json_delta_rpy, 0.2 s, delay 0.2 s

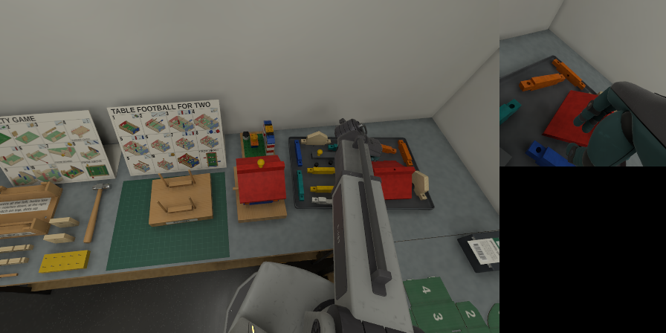R 701 47 105, 7 -12 -99, 53 -84 14, 23, tips 16 28 122, 23 66 123, 6 66 123, -9 32 78, -18 32 70. Base. Head 29 59. Camera 13 204 896, 45 25 -86, 48 -88 0

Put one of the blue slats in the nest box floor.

{"arm": {"position": {"x": -2.8, "y": 0.7, "z": -12.9}, "rotation": {"roll": 0.0, "pitch": -0.1, "yaw": -0.5}}}
